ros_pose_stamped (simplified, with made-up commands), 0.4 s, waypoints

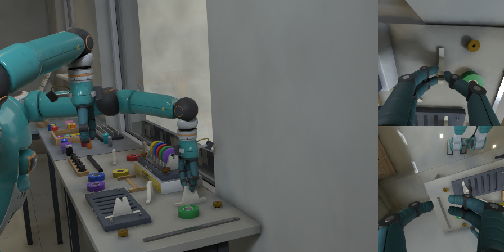R 357 -256 263, 0 0 -100, 0 100 0, 25, tips 0 -22 130, 12 20 130, -12 20 130. L 631 -47 57, 0 1 -100, 22 -98 -1, 6, tips 0 12 145, 12 -12 146, -12 -10 146. Base. Camera 450 -1346 487, 14 97 -18, 99 -15 -6
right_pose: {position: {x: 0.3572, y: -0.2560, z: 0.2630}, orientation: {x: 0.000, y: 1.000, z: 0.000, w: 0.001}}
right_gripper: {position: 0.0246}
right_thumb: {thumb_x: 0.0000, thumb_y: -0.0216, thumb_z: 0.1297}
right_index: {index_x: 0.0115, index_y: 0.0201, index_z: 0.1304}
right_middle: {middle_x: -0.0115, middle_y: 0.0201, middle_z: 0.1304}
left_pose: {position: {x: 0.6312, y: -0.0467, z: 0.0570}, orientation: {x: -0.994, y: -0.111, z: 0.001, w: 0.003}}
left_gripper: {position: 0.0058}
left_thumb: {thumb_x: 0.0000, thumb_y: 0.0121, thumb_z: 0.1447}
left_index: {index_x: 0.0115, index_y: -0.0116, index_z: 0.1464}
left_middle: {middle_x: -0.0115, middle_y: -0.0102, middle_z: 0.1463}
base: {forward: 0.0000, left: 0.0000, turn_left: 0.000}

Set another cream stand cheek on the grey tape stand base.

right_pose: {position: {x: 0.3571, y: -0.2560, z: 0.2631}, orientation: {x: 0.000, y: 1.000, z: 0.000, w: 0.001}}
right_thumb: {thumb_x: 0.0000, thumb_y: -0.0215, thumb_z: 0.1297}
right_index: {index_x: 0.0115, index_y: 0.0195, index_z: 0.1307}
right_middle: {middle_x: -0.0115, middle_y: 0.0195, middle_z: 0.1307}
left_pose: {position: {x: 0.6107, y: -0.0513, z: 0.0829}, orientation: {x: -0.994, y: -0.111, z: 0.001, w: 0.003}}
left_gripper: {position: 0.0000}
left_thumb: {thumb_x: 0.0000, thumb_y: -0.0073, thumb_z: 0.1348}
left_index: {index_x: 0.0115, index_y: 0.0049, index_z: 0.1391}
left_middle: {middle_x: -0.0115, middle_y: 0.0044, middle_z: 0.1394}
base: {forward: -0.0002, left: 0.0001, turn_left: 0.000}
